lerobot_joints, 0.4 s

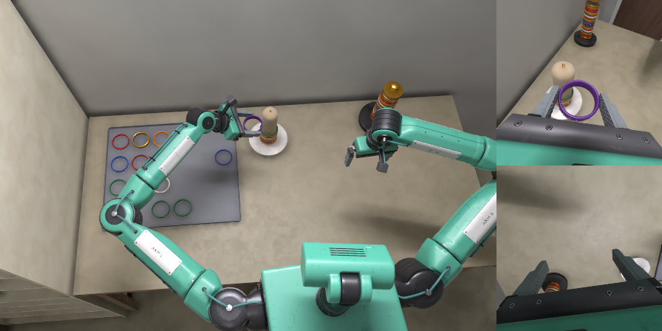R joints 121 52 -94 119 -64 98 -111, 451 -218 1072, 0 0 -100, 0 100 0, 110. L joints 90 46 -84 93 124 -51 137, 664 99 1002, 15 -80 -58, -98 -18 0, 67. Torso joints 528. Base. Camera -56 220 2281, 41 -6 -91, -15 -99 0
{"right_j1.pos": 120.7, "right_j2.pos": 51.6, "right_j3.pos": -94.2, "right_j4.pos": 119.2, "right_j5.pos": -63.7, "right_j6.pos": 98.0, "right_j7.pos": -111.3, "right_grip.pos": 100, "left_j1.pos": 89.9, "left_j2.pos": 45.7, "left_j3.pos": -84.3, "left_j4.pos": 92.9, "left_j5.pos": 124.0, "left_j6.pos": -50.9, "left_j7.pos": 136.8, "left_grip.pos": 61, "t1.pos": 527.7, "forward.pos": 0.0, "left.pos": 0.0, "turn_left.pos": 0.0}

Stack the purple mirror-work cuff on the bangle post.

{"right_j1.pos": 121.2, "right_j2.pos": 51.6, "right_j3.pos": -94.3, "right_j4.pos": 119.0, "right_j5.pos": -63.3, "right_j6.pos": 98.1, "right_j7.pos": -111.3, "right_grip.pos": 100, "left_j1.pos": 90.8, "left_j2.pos": 33.6, "left_j3.pos": -83.4, "left_j4.pos": 78.6, "left_j5.pos": 127.3, "left_j6.pos": -56.0, "left_j7.pos": 130.7, "left_grip.pos": 51, "t1.pos": 524.9, "forward.pos": -0.1, "left.pos": -0.1, "turn_left.pos": 0.0}
